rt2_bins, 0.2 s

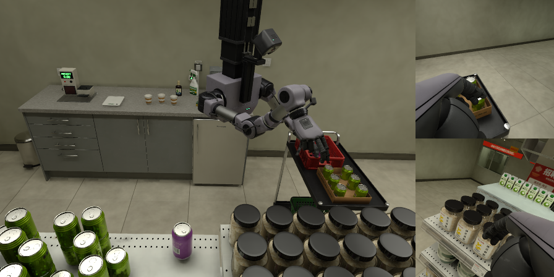R 727 -254 1520, 22 21 -95, 91 -39 12, 92, tips 15 -7 124, 25 100 125, 5 100 125, -11 40 66, -27 38 59. L 427 253 1136, 41 -38 -83, -67 -74 1, 96, tips 15 12 123, 26 -105 124, 5 -106 125, -16 -106 122, -40 -102 103. Base. Camera 1137 -1073 2060, -67 53 -52, 60 80 4

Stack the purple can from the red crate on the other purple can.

0 128 128 128 128 128 128 11 128 128 128 128 128 128 128 128 128 128 128 128 128 128 128 128 128 128 128 128 128 0 128 128 128 128 128 128 128 128 128 128 128 128 128 128 128 106 172 147
